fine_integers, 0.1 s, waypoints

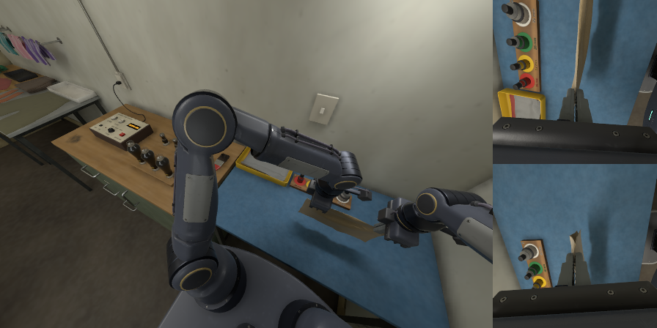R 392 -241 1027, 19 0 -98, -98 0 -19, 2. L 391 -46 1028, 19 0 -98, -98 -1 -19, 2. Base. Camera 41 35 1539, 58 31 -75, 47 -88 0
39201,-24075,102660,-21225,21230,-1971,211,39115,-4590,102776,-21291,21158,-1982,215,0,0,0

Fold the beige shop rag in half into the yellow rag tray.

39594,-20962,102861,-21124,21123,-2152,0,39523,-1512,102963,-21189,21056,-2166,0,4,-48,-1
